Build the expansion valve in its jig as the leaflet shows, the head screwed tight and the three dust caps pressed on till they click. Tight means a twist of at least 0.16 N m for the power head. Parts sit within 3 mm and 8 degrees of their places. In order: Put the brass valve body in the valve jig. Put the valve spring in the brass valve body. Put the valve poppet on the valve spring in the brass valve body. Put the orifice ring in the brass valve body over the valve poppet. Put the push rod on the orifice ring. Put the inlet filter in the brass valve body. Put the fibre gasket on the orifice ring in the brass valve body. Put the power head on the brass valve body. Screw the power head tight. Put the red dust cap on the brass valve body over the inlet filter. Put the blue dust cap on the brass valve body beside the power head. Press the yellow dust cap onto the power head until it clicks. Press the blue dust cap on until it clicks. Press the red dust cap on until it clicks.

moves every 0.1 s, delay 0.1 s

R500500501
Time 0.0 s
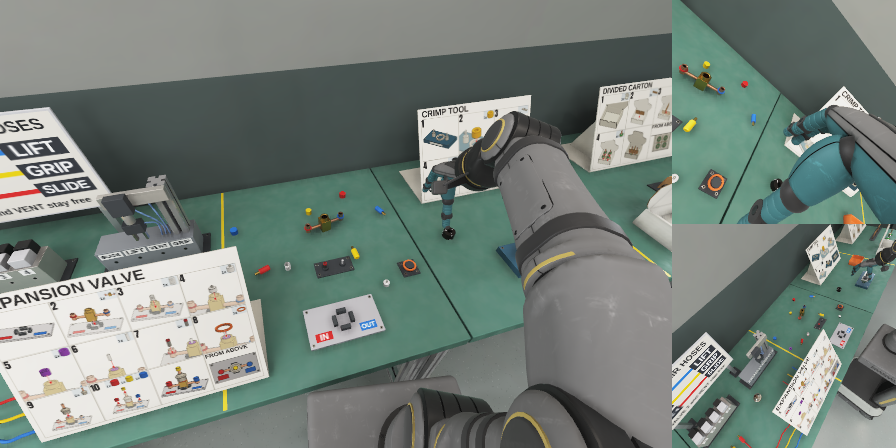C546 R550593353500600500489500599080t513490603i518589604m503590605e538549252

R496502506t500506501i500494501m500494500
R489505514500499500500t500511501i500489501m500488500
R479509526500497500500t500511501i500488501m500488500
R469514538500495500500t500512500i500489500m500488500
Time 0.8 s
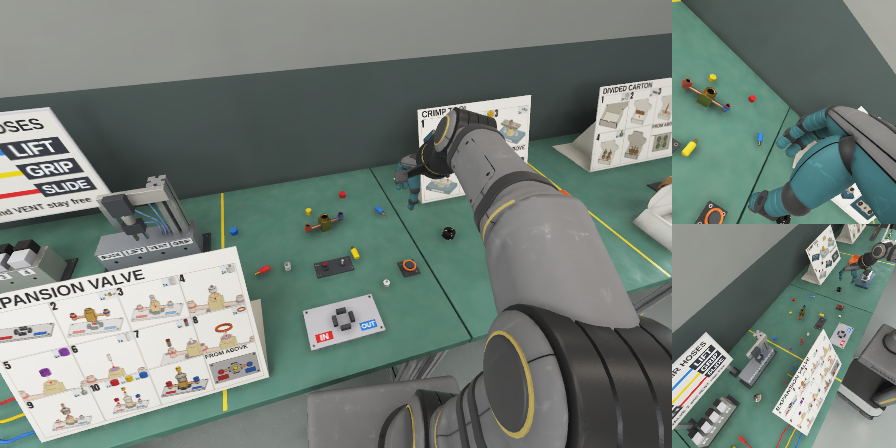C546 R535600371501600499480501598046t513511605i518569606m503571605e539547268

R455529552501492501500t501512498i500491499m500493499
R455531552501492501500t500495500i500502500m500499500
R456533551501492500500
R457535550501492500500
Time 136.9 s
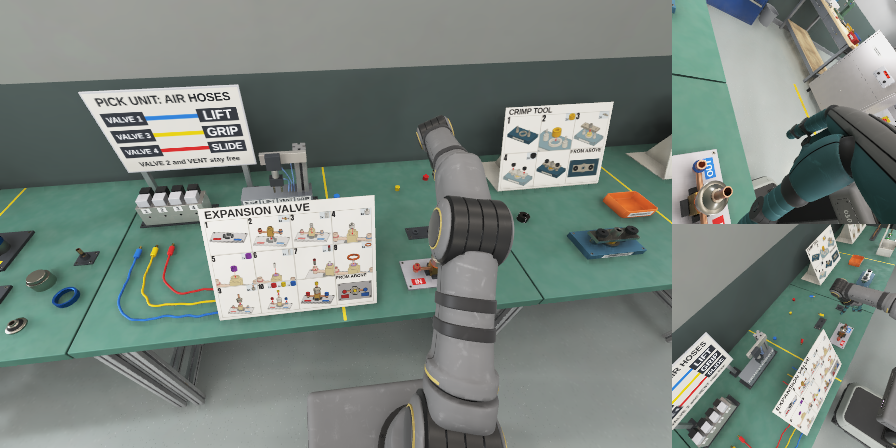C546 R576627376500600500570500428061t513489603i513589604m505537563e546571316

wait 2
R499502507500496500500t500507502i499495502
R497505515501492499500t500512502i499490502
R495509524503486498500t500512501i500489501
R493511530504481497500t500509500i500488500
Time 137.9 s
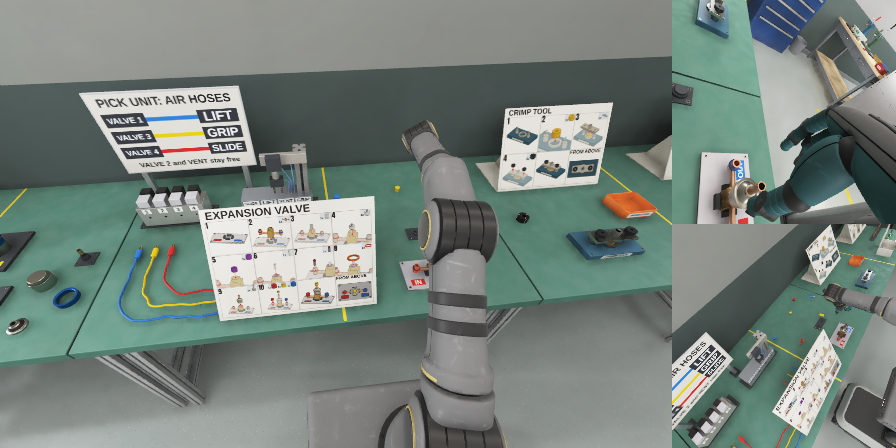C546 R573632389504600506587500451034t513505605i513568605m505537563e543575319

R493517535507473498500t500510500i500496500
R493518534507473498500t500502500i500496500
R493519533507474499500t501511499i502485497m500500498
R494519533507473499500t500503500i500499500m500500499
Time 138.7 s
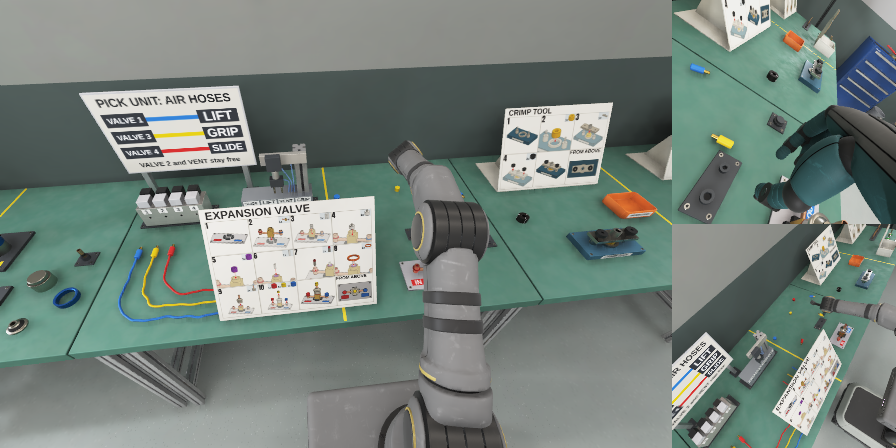C546 R569644410499598521600500505019t513516604i513560605m505537562e543577321

R495527528507473502500
R496528527507473502500
R497530525507474503500
R497532523507474503500
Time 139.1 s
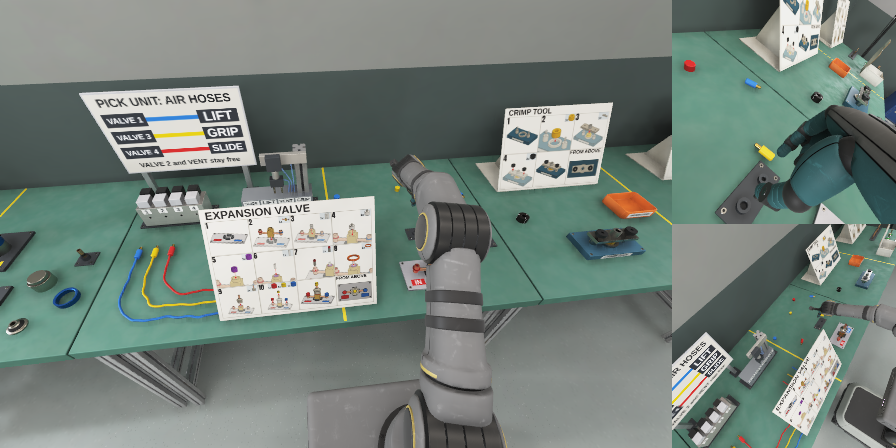C546 R567651418492596526595500530020t513516604i513562605m505537562e545579322

R498534520507474504500
R498535518507473504500
R500536514506473504500
R500537511506474504500
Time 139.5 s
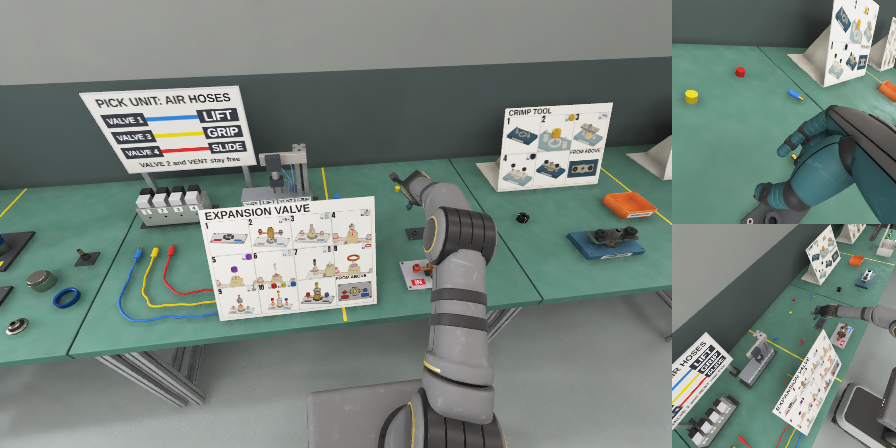C546 R565662425479594528581501558020t513516604i513562605m505537562e552586324

R501535508504481504500
R501531505503488503500
R501522503502494502500
hold
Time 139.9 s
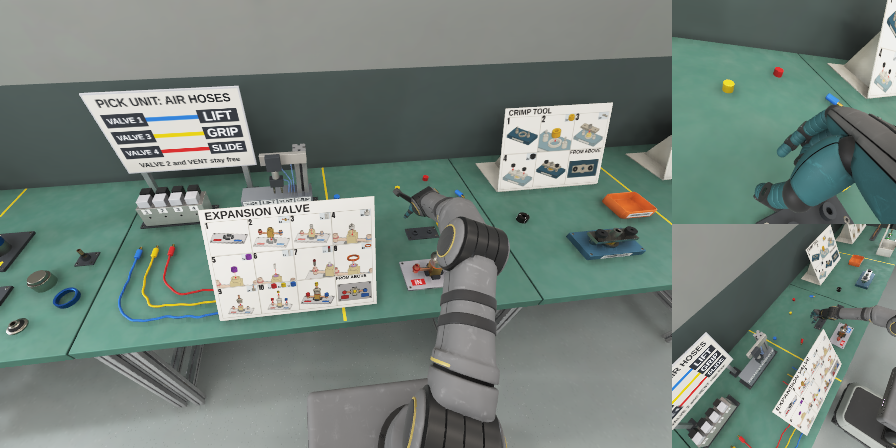C546 R565673428471592527568501573020t513516604i513562605m505537562e558594325

R501505500
hold
hold
hold
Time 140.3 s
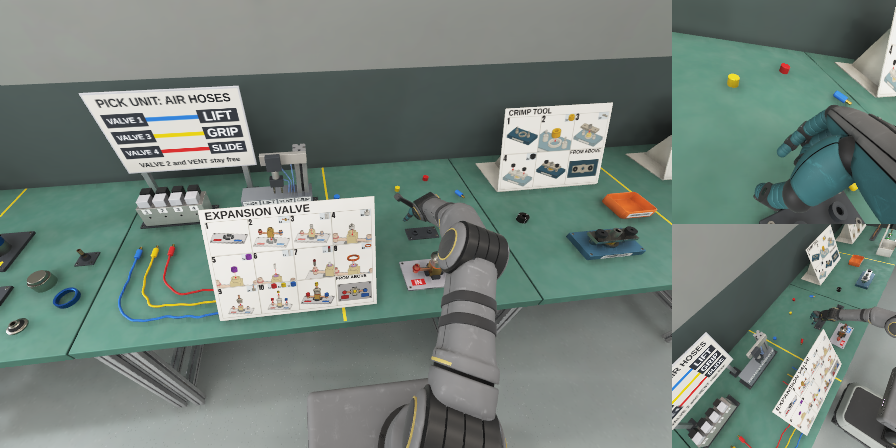C546 R565675428470591527567500574020t513516604i513562605m505537562e559595326

hold
B505496500
B514490500
B526482500
B535476500
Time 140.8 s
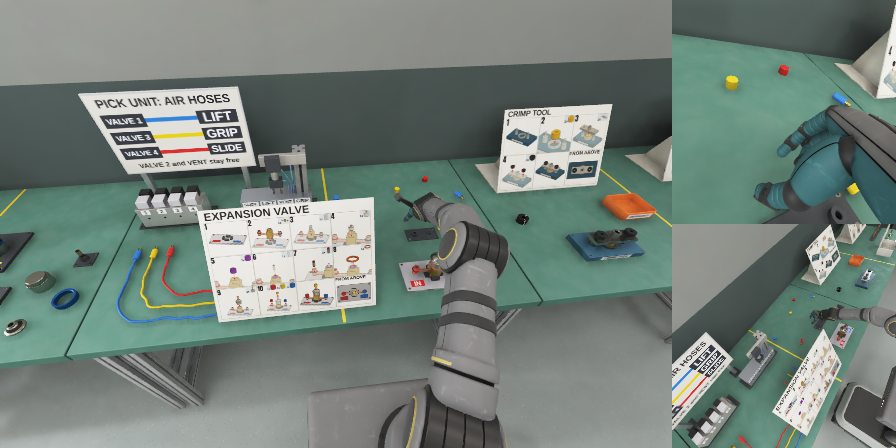C546 R565674428470591527567500574020t513516604i513562605m505537562e560595328

B543470500
B549466500
B554462500
B555461500
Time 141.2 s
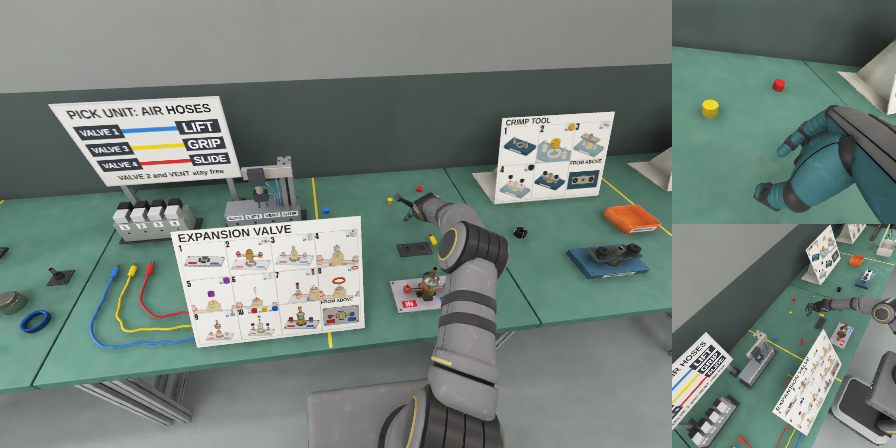C546 R565675428470591527567500574020t513516604i513562605m505537562e560595329

B555462500
B552464500
B547467500
B540472500
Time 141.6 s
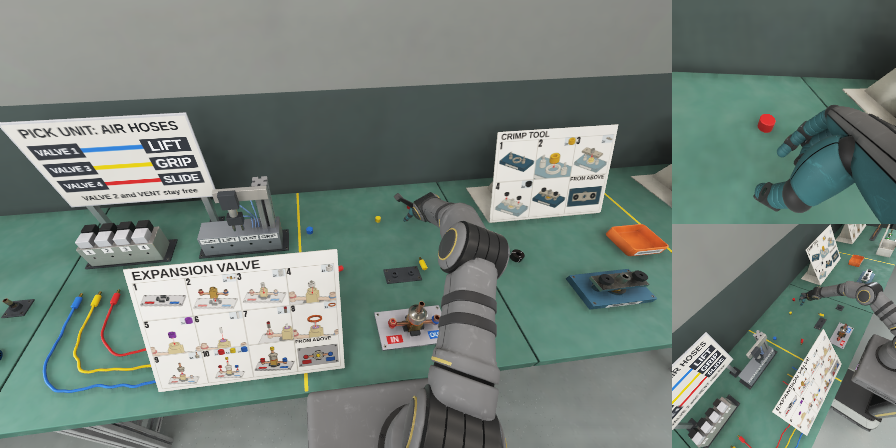C546 R565675428470591527567500574020t513516604i513562605m505537562e560595328

B531479500
B521486500
B510493500
hold
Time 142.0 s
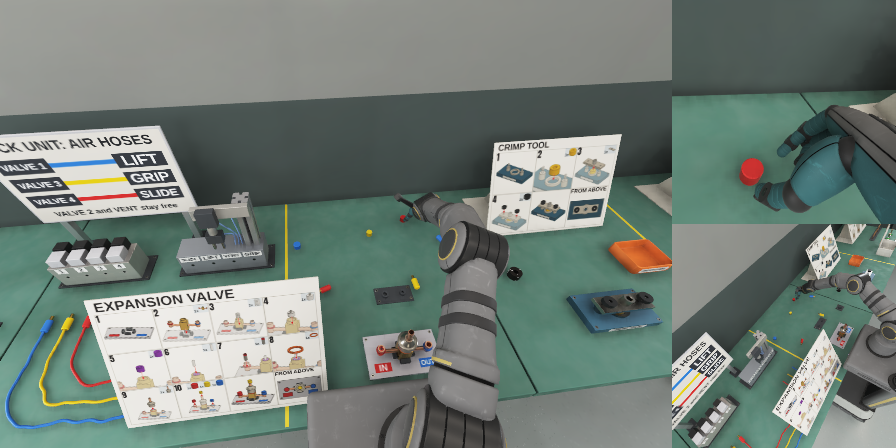C546 R565675428469591527567501574020t513516604i513562605m505537562e558595325

hold
hold
hold
R493505504
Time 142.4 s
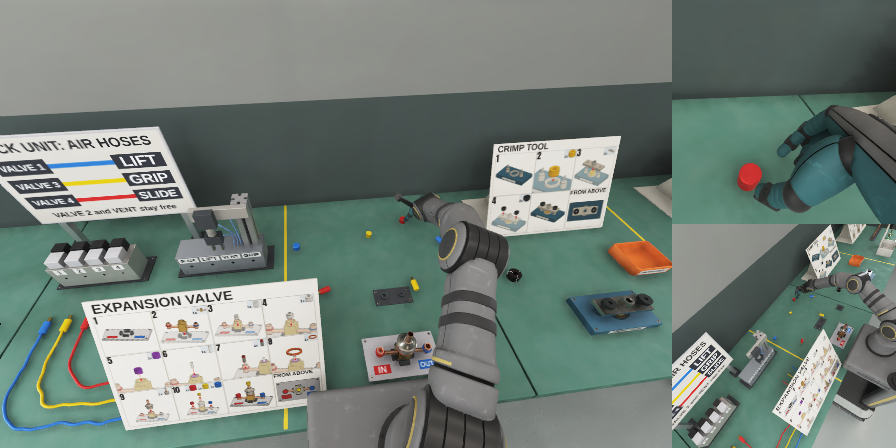C546 R565675428470591527567500574020t513516604i513562605m505537562e559595326

R486510508
R485516508
R490519506
R496516502
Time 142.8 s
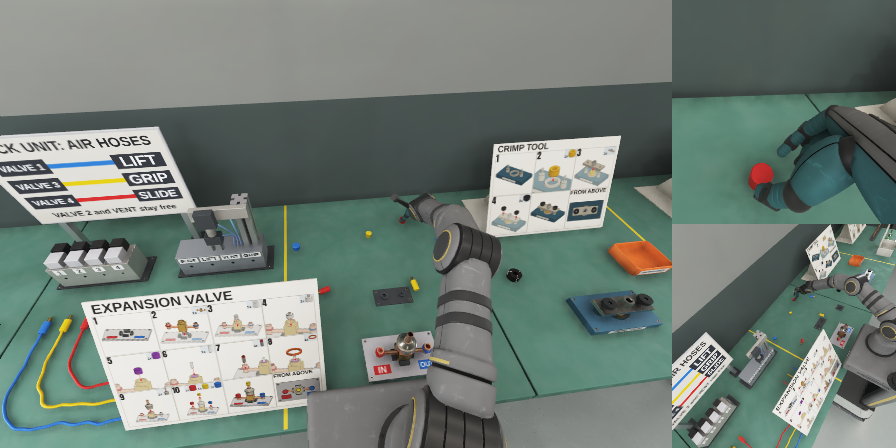C546 R562677430469591527567500574020t513516604i513562605m505537562e557598327

hold
hold
Rt500503500i500498500
Rt500506500i500496500
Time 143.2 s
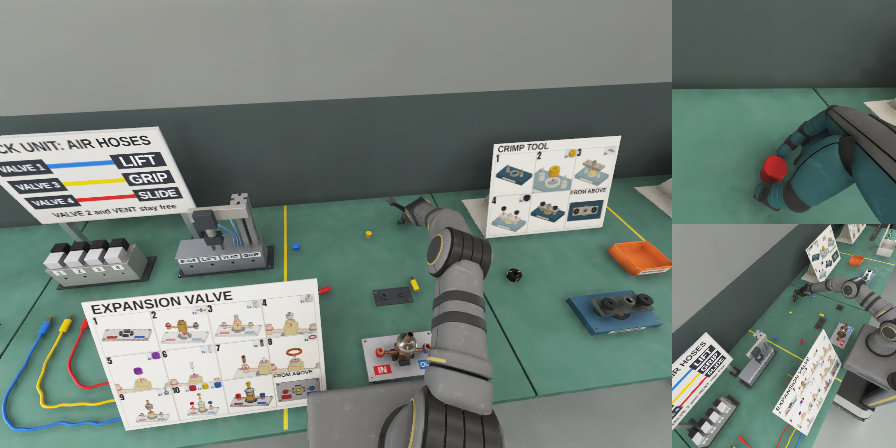C546 R561681430470591527567500574020t513516604i513562605m505537562e555601328

Ri500496500
Rt500505500i500496500
Rt500504500i500496500
Rt500504500i500496500
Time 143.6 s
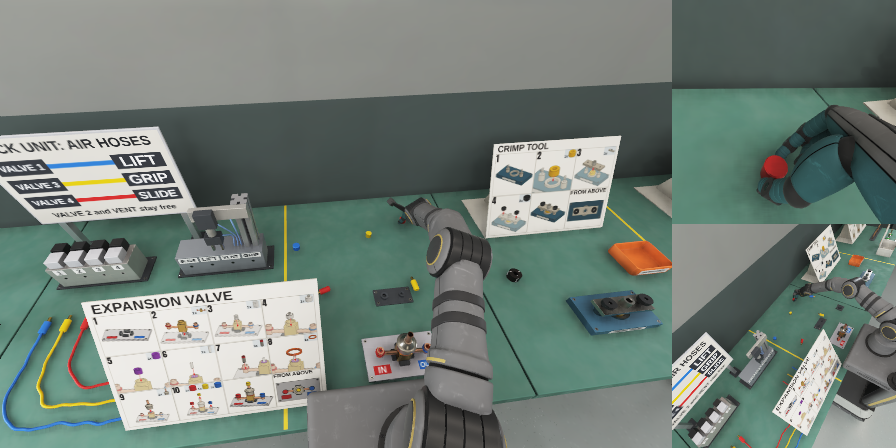C546 R561681430470591527567500574012t513523604i513557605m505537562e555601328

Rt500504500i500496500
Rt500502499i500498499
Rt500506498i501494498m500500498
Rm500500497
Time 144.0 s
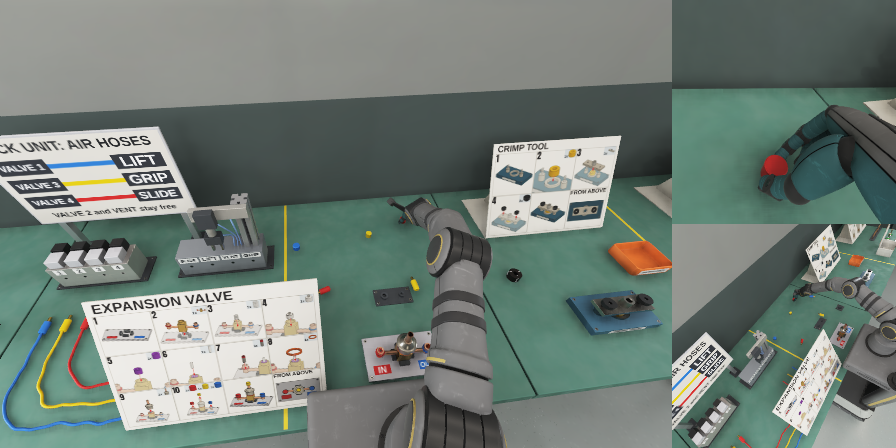C546 R561681430470591527567500574009t513524605i513556605m505537562e555601328

Ri500494499
Ri500494499m500500497
hold
Rm500500497
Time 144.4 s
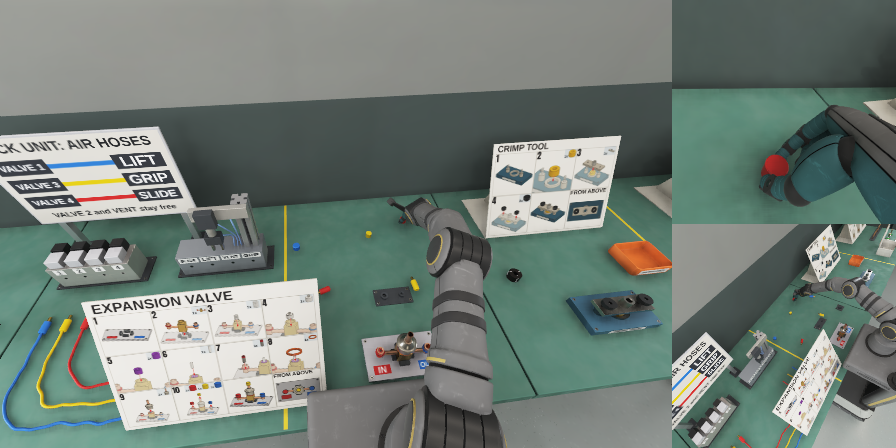C546 R561681430470591527567500574008t513525604i513555605m505537559e555601328

hold
hold
R500494500t501506499m500500498
R500487499
R499481497500497500500
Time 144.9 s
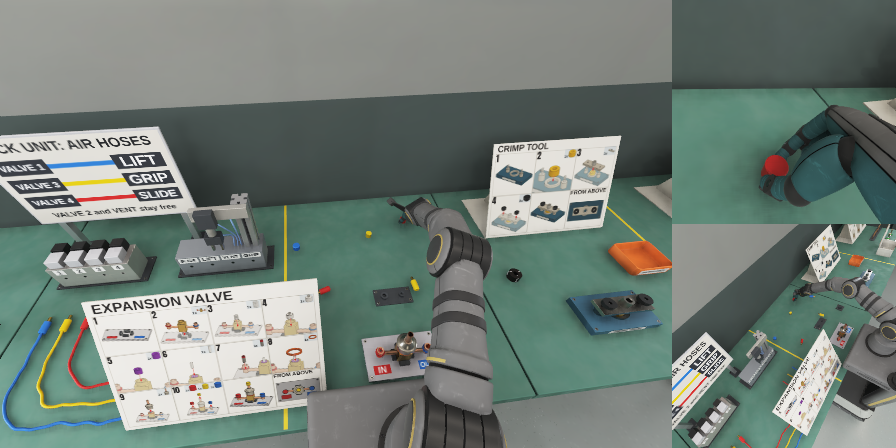C546 R561680430470591527567500574009t513525604i513555605m505537555e555600328

R497477494500493500500
R494478489500486500500
R491479484500480500500
R488482480500476500500
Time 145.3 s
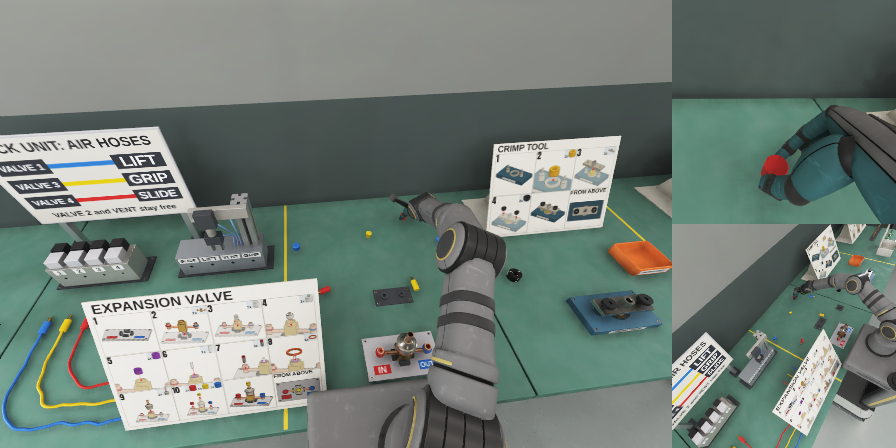C546 R560674428467591524559500581008t513525604i513555605m505537555e560594325

R487484477500474500500
R485486475500473500500
R485487474500472500500
R484488474500472501500
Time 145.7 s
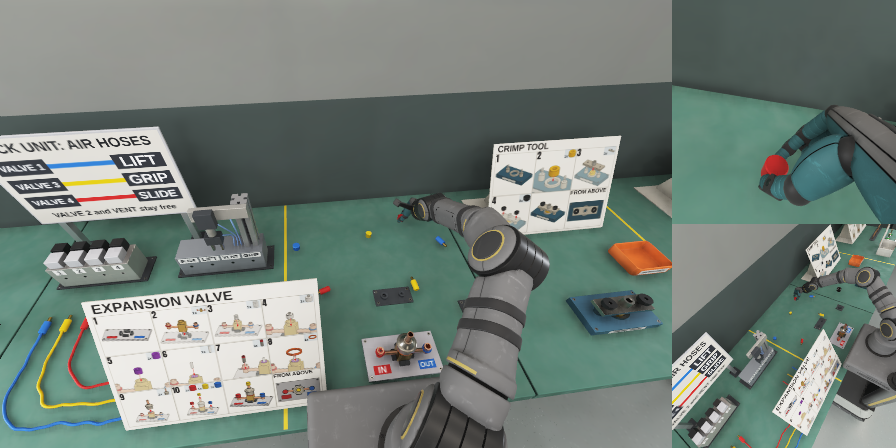C546 R555670420462592514534500594008t513525604i513555605m505537555e572592318

R484489474500472501500
R484491474500472501500
R484492473500472501500
R484493473500471501500
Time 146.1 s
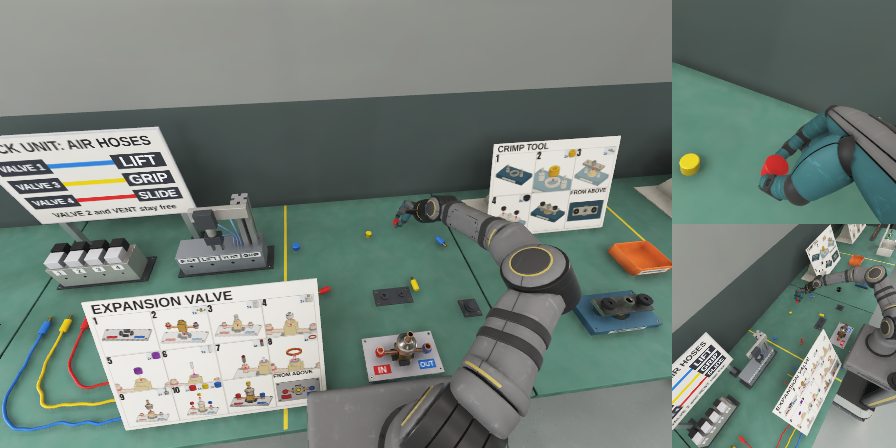C546 R551667413460592504510500600008t513525604i513555605m505537555e581596313

R483493473500471501500e519523487
R483494473500472501500e515523490
R483495473500472500500e511521493
R483496473500472500500t499506498m500501499
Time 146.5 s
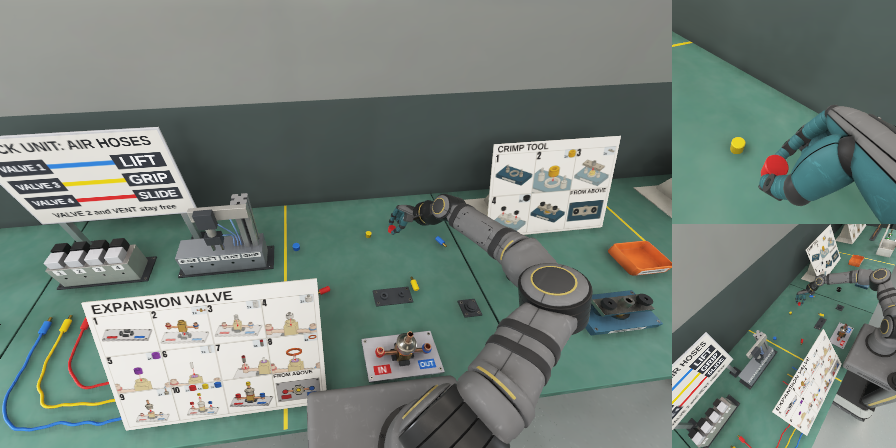C546 R546665404461592492480500598008t513525604i513555605m505537555e587602309

R483496473500472500500
R483497473499472501500
R483497473499473501500
R483497473499473500500
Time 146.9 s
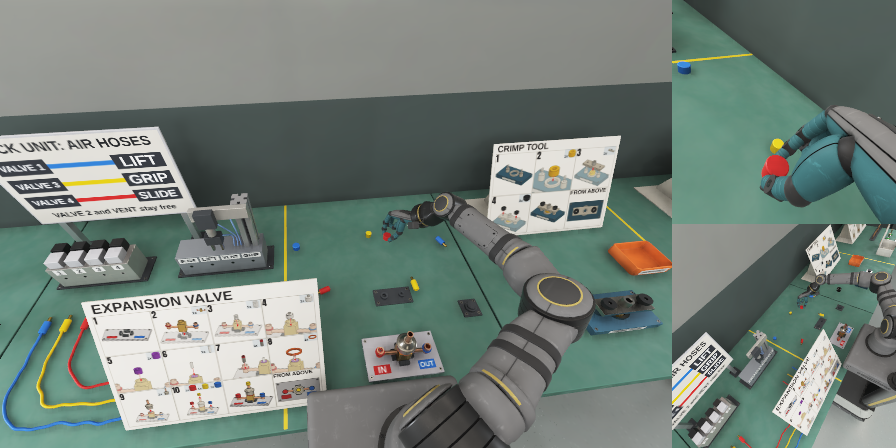C546 R540664394466592479449500586009t512525604i513555605m505538554e589608308

R482497473500473500500
R482498473500472500500
R482498472499472500500
R482499472499472500500
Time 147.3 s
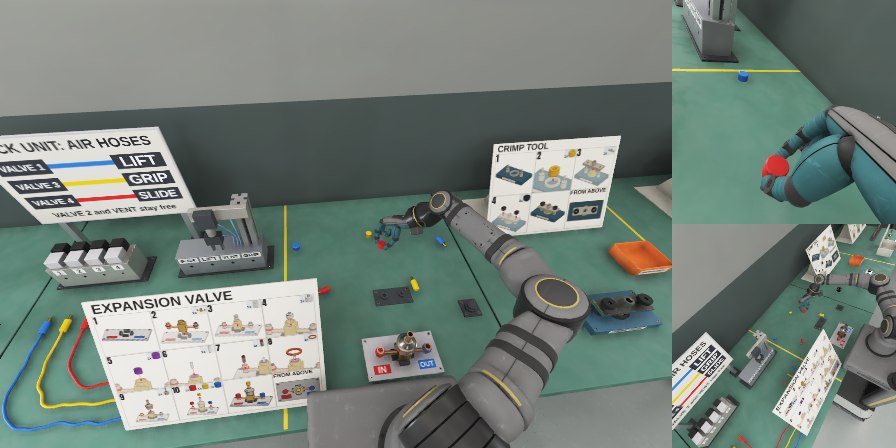C546 R535664387472592472429500571009t512525604i513555605m505538554e589609308

R482499472499473500500e494507507
R482498472499473501500t501505499
R481498473499473500500
R482499472499472500500
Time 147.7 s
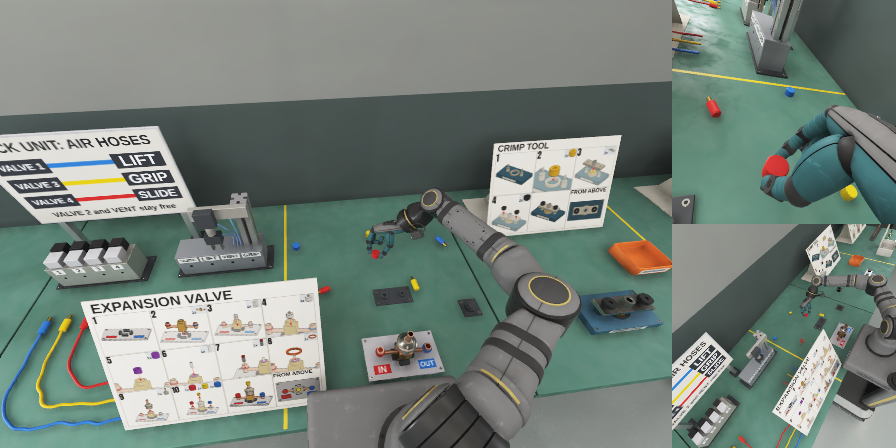C546 R530663377483591464410501544009t512525604i513555605m505538554e587611311

R482500472500472500500
R482500472500472500500
R482500472500473500500
R481500472499473500500
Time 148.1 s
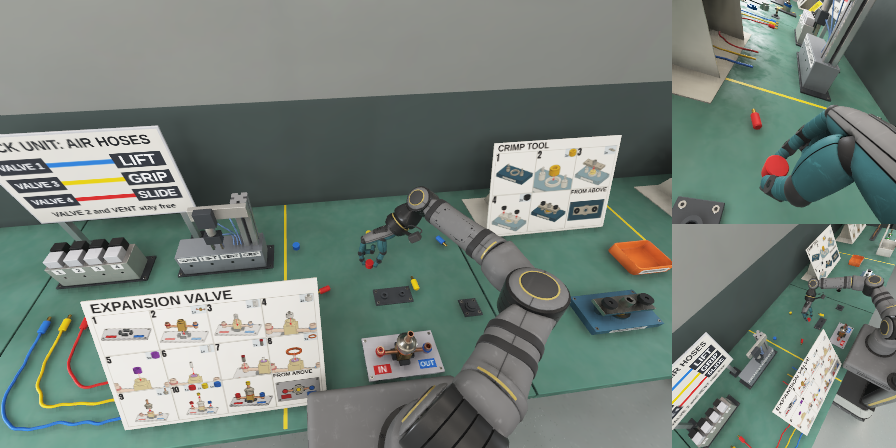C546 R524663368494592460401501516009t512525604i513555605m505538554e584611314

R482500472499473500500e489503510
R482500471499472500500
R482501471500472500500
R482502471500472500500
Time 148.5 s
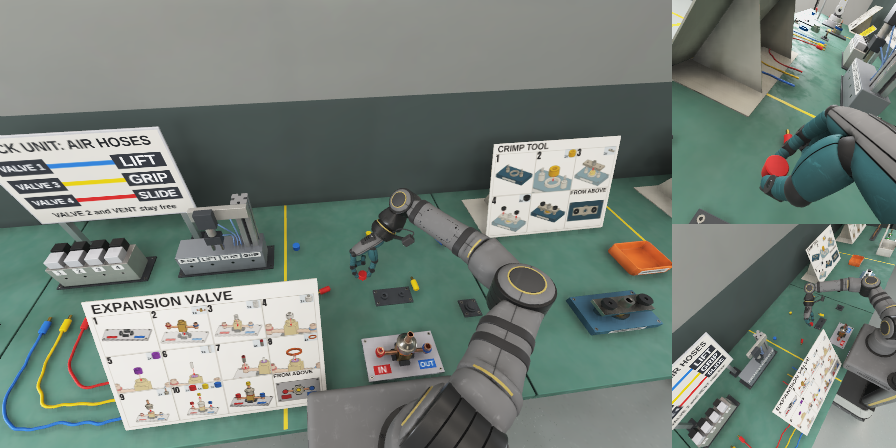C546 R520664360504591460400501491009t512525604i513555605m505538554e581612316

R482502471500473500500
R482502471499473500500
R482502471499473500500
R482503471499473500500e485503510
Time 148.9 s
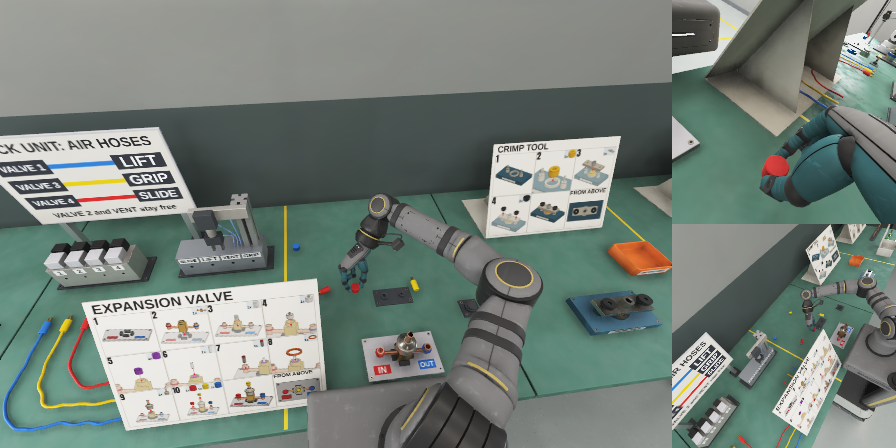C546 R515665351516591463407501462009t512525604i513555605m505538554e577612319

R482504471500474500500t502506499
R483507471500481500500
R485508474
R489507481
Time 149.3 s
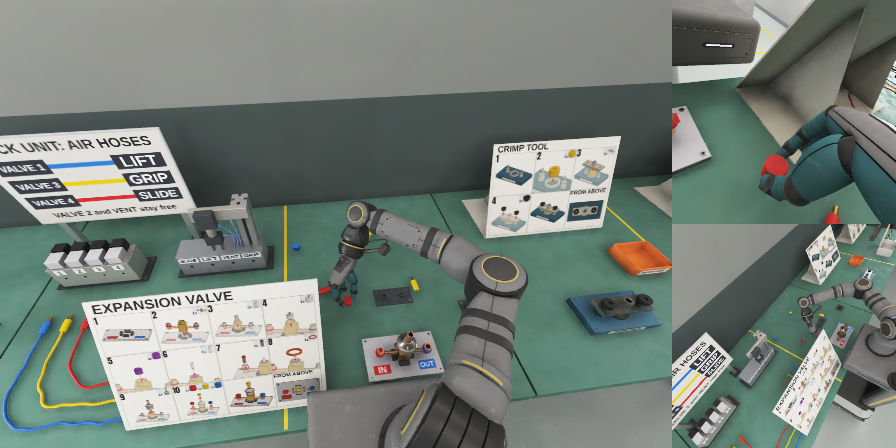C546 R509666342525591468421501439009t513525604i513555605m505538554e573613322

hold
hold
hold
hold
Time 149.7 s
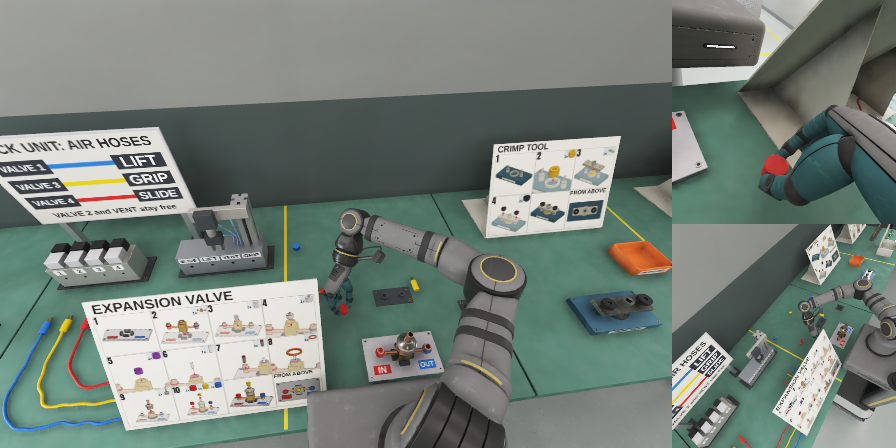C546 R507668339526591468421501439009t513525604i513555605m505538554e573613322

hold
B493495500
B481486500
B468476500
B459470500
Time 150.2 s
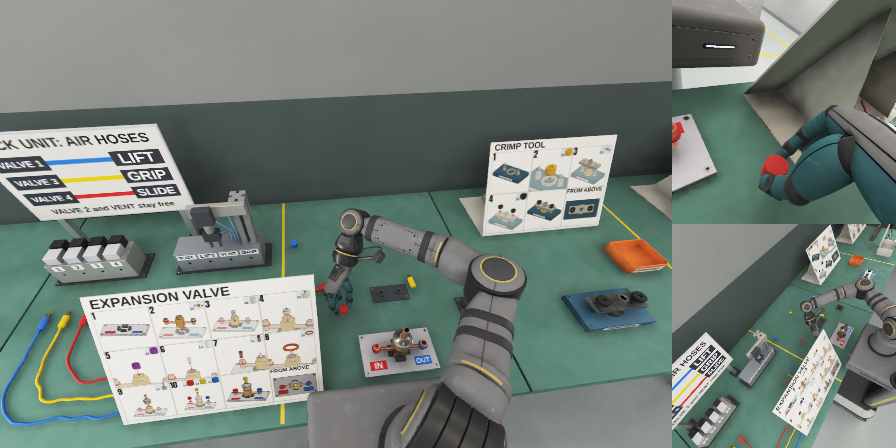C546 R508668338526591468421501439009t513525604i513555605m505538554e574613321

B456469500
B458471500
B466476500
Rt499505498 B479484500
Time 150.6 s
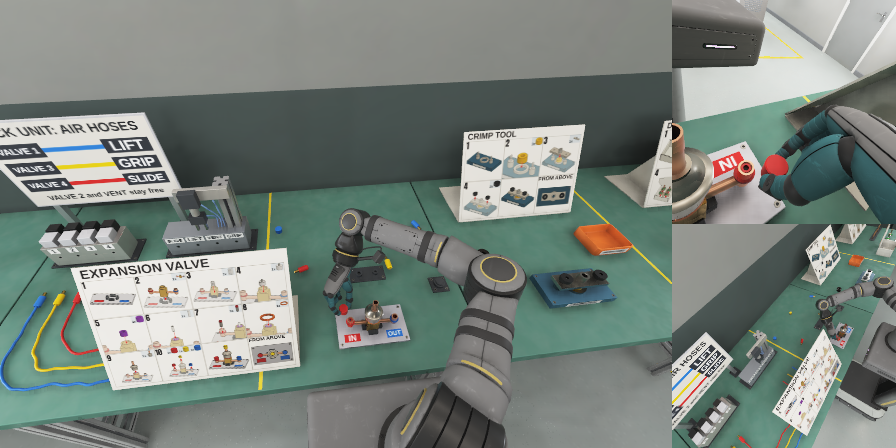C546 R507667339525591468421501439009t513525604i513555605m505538554e571613324

hold
hold
hold
hold
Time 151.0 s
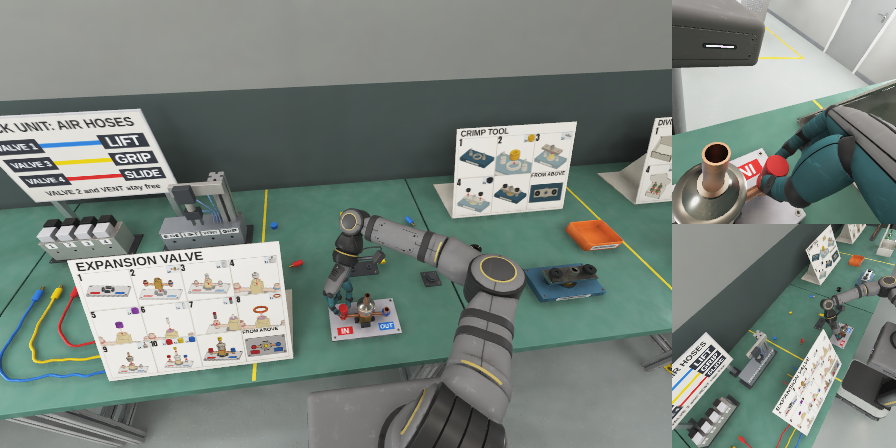C546 R508668339526591468421501439009t512525604i513555605m505538554e573613322

hold
hold
R501502500
R501504500
R501507500t501505499i501494498
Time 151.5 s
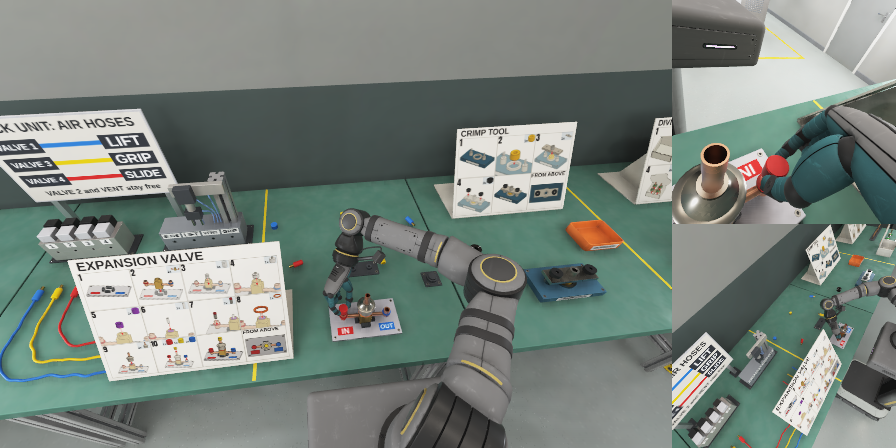C546 R507668339526591468421501439009t512525604i513555605m505538554e573613322

R501508500
R500509500
R500509500
R500507500
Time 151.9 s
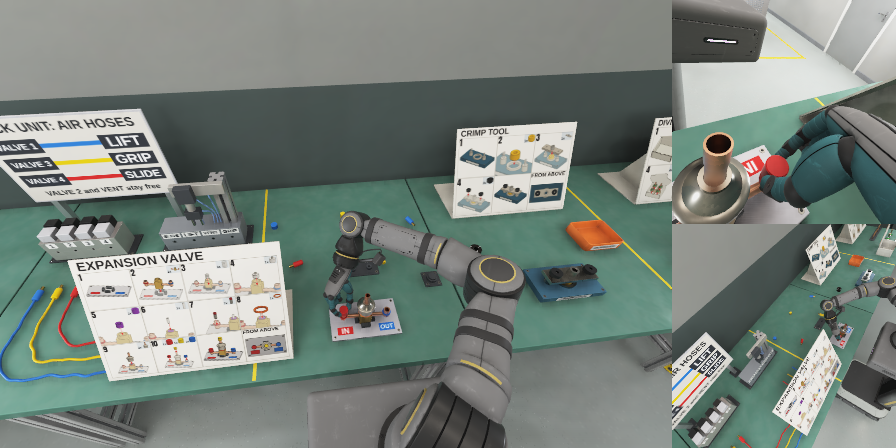C546 R508670339526591468421501439009t512524604i513554605m505538554e573614322

hold
hold
hold
hold
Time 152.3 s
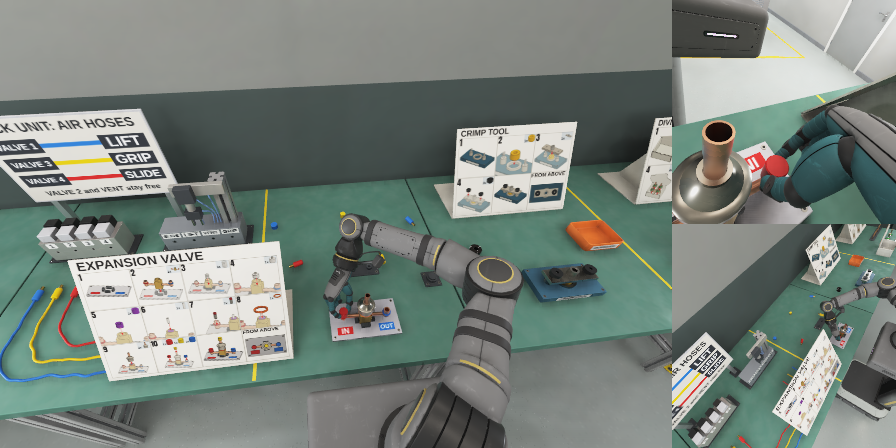C546 R508672339526591468421501439009t512524604i513554605m505538554e573614322

Rt501503500i501497500
Rt500499500i500499500
Ri500501500
Rt500498500i500502500
Rt500498500i500502500
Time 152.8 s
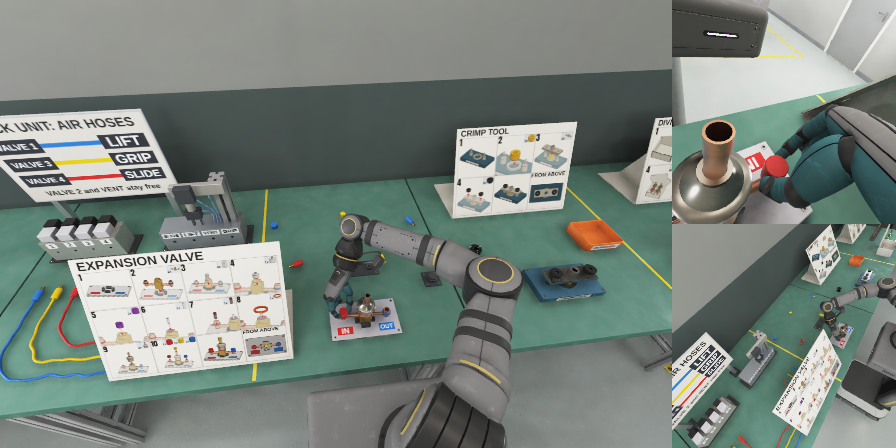C546 R508672339526591468421501439011t512523604i513556605m505538554e573614322

Rt500497500i500503500
Rt500496500i500503500m500499502
Ri500503500m500499505
Rm500500505
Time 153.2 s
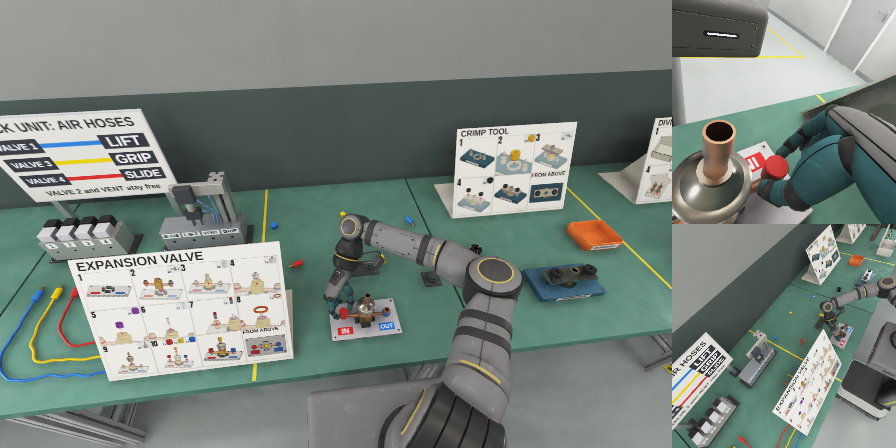C546 R508672339526591468421501439016t512519604i513559605m505537555e573614322

Rt501498500i500502500m500500505
R501496500m500500504
R501489500
R499484503500502500500i500501500
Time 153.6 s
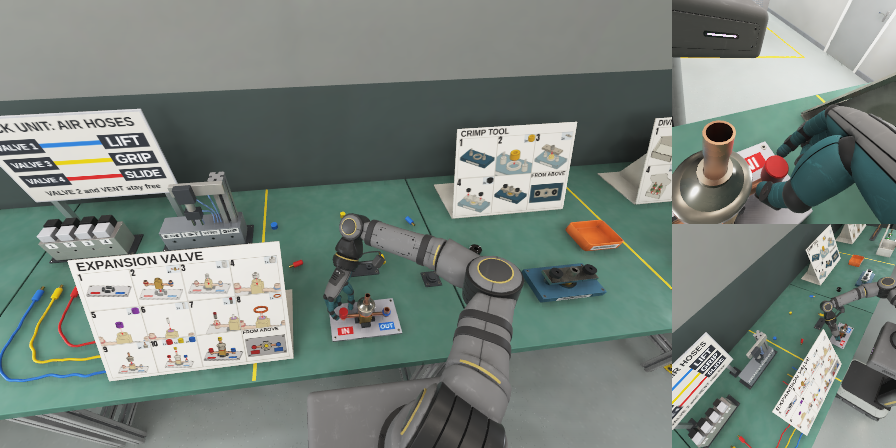C546 R508671339526591468421501439019t513517604i513561605m505537561e573614322

R496484509500504500500m500500501
R492488517500509500500
R489492526500515500500
R487495532500521500500e493503505
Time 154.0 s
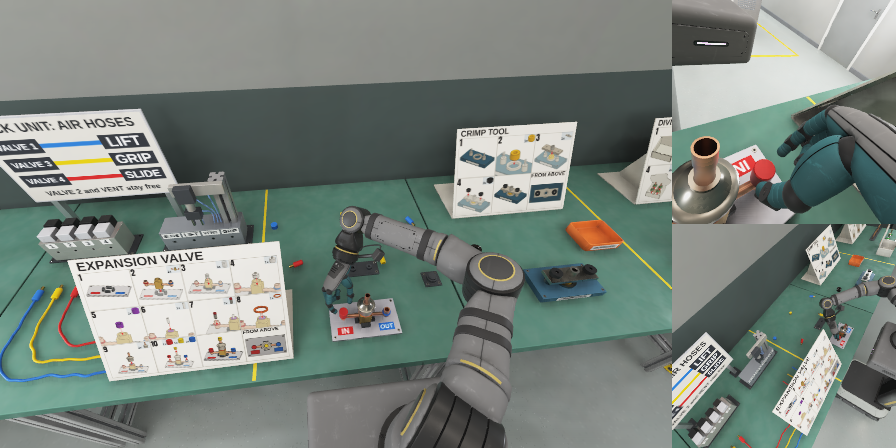C546 R506667343523591466417501445019t513517604i513562605m505537562e572612323

R486497535500524500500
R485499536500526501500
R484499536500526501500
R484500536500526501500
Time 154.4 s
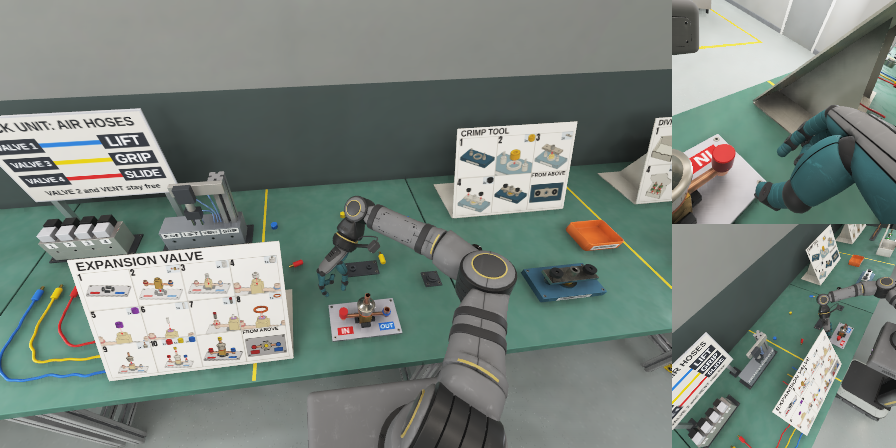C546 R501666353513591461405500468019t513517604i513562605m505537562e569613324

R485500536500526500500
R485501536501526500500
R485501536501526500500
R485501536501526500500
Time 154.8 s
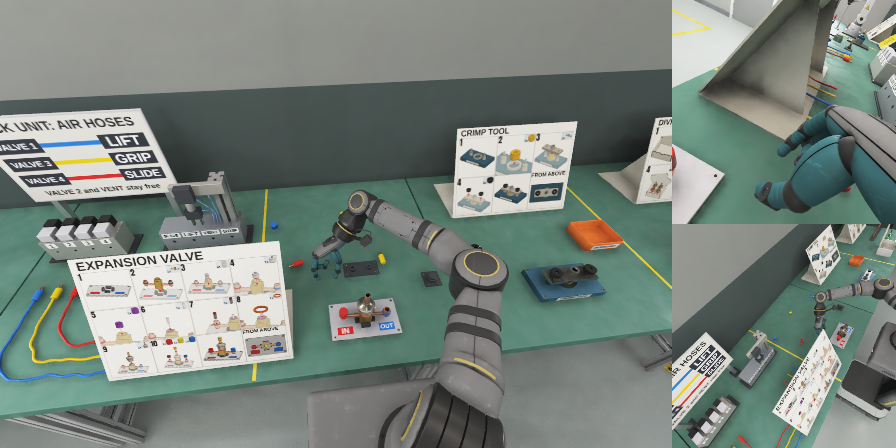C546 R495666364503591459400501495019t513517604i513562605m505537562e566613325

R485501536501526500500
R485502536501526501500
R485502536501526501500
R485503535501526501500
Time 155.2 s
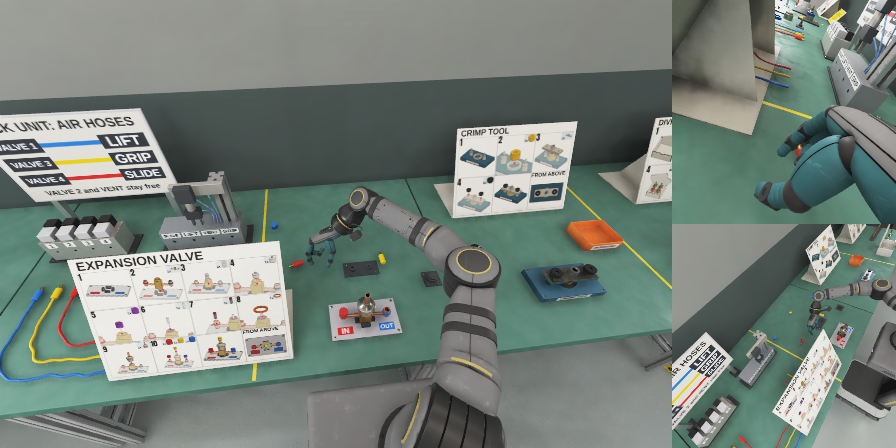C546 R490667375491591460403500522019t513517604i513562605m505537562e563613327

R485503535500526500500
R485504535500526500500
R484504535501526500500
R485505535501526500500
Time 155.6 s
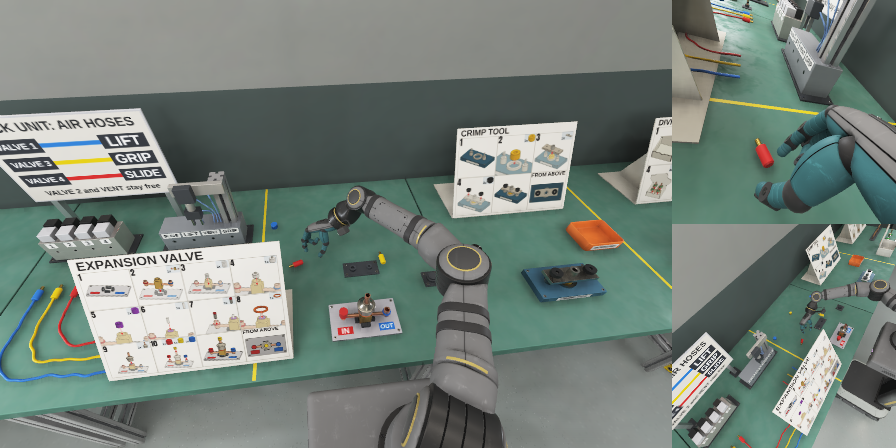C546 R486668385482591463411501545019t513517604i513562605m505537562e561613328

R485506534501526500500
R485508534501526500500e485504505
R485509533501525500500
R486512530501521500500
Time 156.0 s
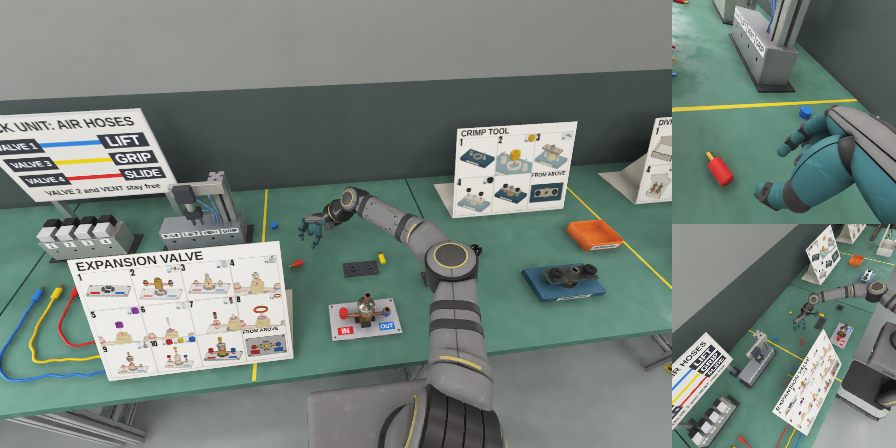C546 R481670396473591469426501568019t513517604i513562605m505537562e556612329

R488515525501515500500
R492514518501509500500
R495510511
R498505505
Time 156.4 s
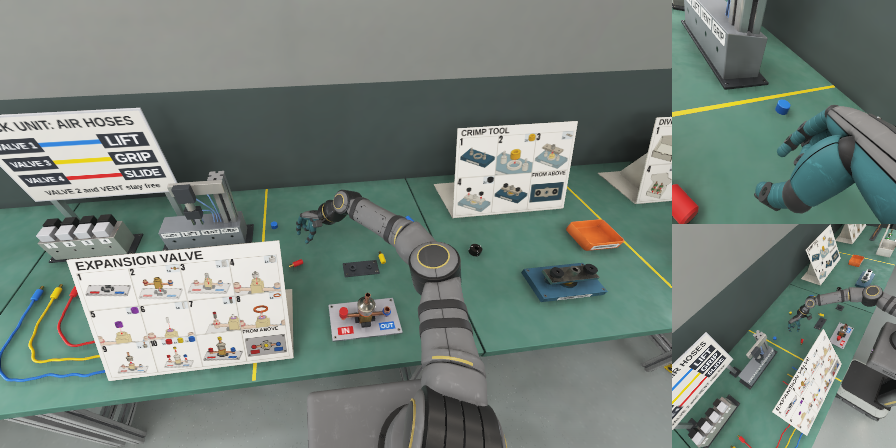C546 R477674403468591475438500579019t513517604i513562605m505537562e550614330

hold
hold
hold
B503502500
B513510500
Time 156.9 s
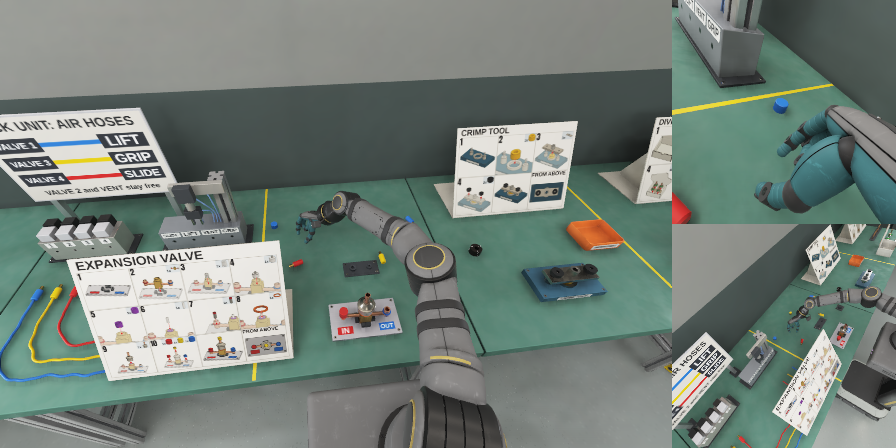C546 R476674404468591475439500579019t513517604i513562605m505537562e548615331

B526520500
B537528500
B542532500
B542532500
